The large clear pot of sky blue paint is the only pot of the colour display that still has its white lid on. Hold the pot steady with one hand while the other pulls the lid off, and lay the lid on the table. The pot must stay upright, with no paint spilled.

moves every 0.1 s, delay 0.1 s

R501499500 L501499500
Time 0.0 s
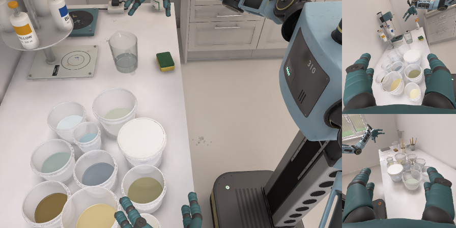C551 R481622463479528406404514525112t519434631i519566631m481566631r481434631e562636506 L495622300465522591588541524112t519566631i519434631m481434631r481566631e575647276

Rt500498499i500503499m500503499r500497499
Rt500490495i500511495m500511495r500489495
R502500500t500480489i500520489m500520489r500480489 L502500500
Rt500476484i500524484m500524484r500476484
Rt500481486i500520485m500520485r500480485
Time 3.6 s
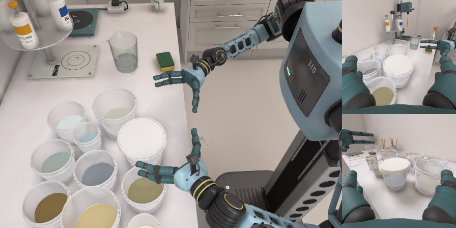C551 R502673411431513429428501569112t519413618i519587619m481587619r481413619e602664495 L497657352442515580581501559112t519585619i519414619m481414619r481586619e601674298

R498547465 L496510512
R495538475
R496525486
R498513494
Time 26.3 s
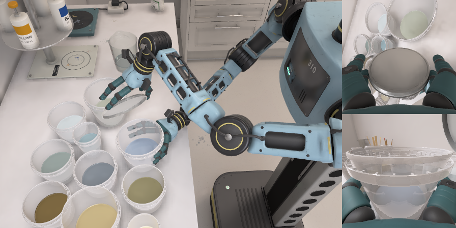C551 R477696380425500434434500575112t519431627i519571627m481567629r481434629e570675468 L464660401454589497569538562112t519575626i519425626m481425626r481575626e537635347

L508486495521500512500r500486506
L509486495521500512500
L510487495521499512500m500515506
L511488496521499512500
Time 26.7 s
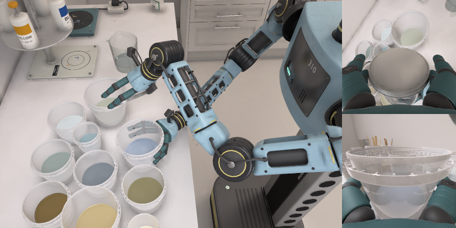C551 R477696380425500434434500575112t519431627i519571627m481567629r481434629e570675468 L466655401442580516564532569112t519575626i519425626m481425625r481575626e539644336

L513490496521500512500
L514491497520500512500
L515493497520500512500
L515494497521500512500
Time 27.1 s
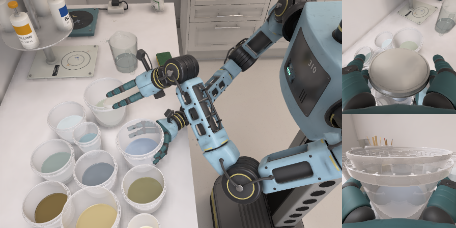C551 R477696380425500434434500575112t519431627i519571627m481567629r481434629e570675468 L470652400432566532560524576112t519575626i519425626m481425625r481575626e545654328

L516496498521500512500m500514507
L516497497521500511500e531527481
L516498498519500511500e530523483
L514499498516500509500
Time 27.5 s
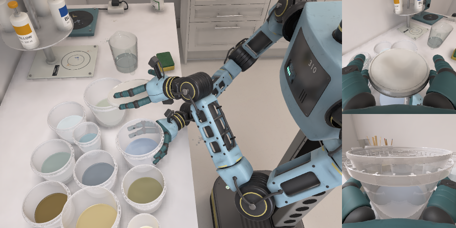C551 R477696380425500434434500575112t519431627i519571627m481567629r481434629e570675468 L474650400425548545558514581112t519575626i519425626m481425626r481575626e554664322

L511500499513500507500
L508501499510500506500
hold
Lm500514505
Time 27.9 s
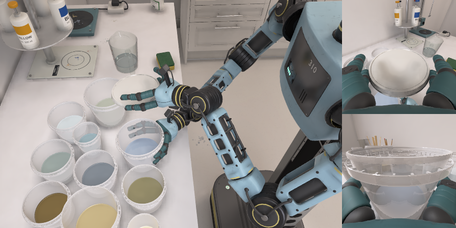C551 R477696380425500434434500575112t519431627i519571627m481567629r481434629e570675468 L478649400421533552557506582112t519575626i519425626m481425626r481575626e562669318

hold
hold
hold
Lr500487505
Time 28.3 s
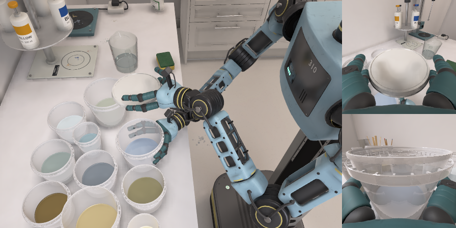C551 R477696380425500434434500575112t519431627i519571627m481567629r481434629e570675468 L479649400421530553557505582112t519575626i519425626m481425626r481575626e563670318

hold
L500500500
Lm500513505
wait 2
R503503498t500530506i500447505m500440500r500559499
R502498498t500510503i500482505m500480505r500520504
Rt500499500i500501499m500501500r500499500
Rt500497500i500503498m500502500r500497500 Lm500513505
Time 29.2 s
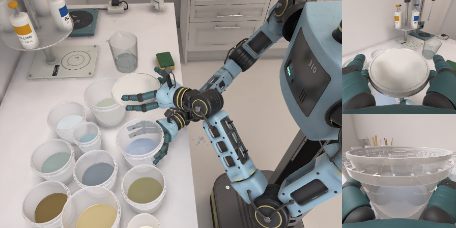C551 R477696380425500434434500575112t519431626i519572626m481568629r481434629e570675468 L478649400421530553557505582112t519575626i519425626m481425626r481575626e563670318

R502498499t500496500i500504498m500503500r500496500
R504497500t500486492i500518489m500511493r500486492
R510496507500501499500t500482488i500521486m500516488r500480487
R519495516501502498500t500487492i500517488m500516488r500484489
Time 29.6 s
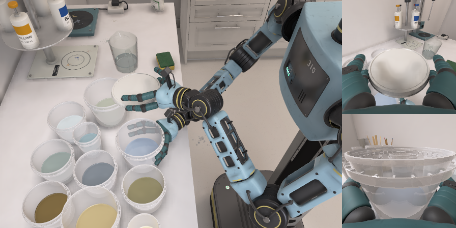C551 R477696380425501434434500575112t519423624i519580622m481575626r481427627e571676468 L478649400421530553557505582112t519575626i519425626m481425626r481575626e563670318

R530493530501504498500t500496498i500507494m500507495r500494495 L501500500r500488505
R538490543502505498500t499500500i500502498m500502499r500501500
R541489553502506497500i500498501m500499500 Lm500512505
R540487559502506497500i500496503m500499500
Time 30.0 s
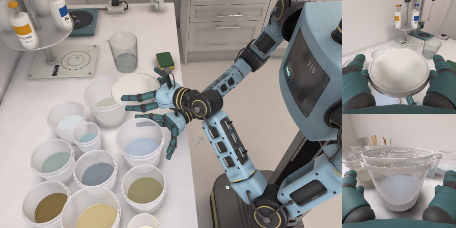C551 R485694387423504437437501577112t519413618i519591615m481586619r481416620e585678471 L478649400421530553557505582112t519575626i519425626m481425626r481575626e563670318

R535487563502506497500i500494504r500498499
R530487565502506497500
R524487567502507497500m500502499
R519486568502507497500
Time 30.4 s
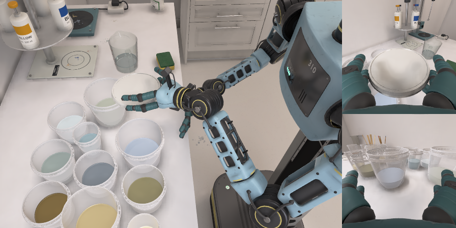C551 R496690407419508442442501581112t518415619i519586619m481583620r481416620e604673481 L478649400421530553557505582112t519575626i519425626m481425626r481575626e563670318

R514486569502507497500 L503499503
R510486570502507498500 L505499507500501500500
R505486570502507498500 L508499513
R500486571502507497500 L511499518501502500500
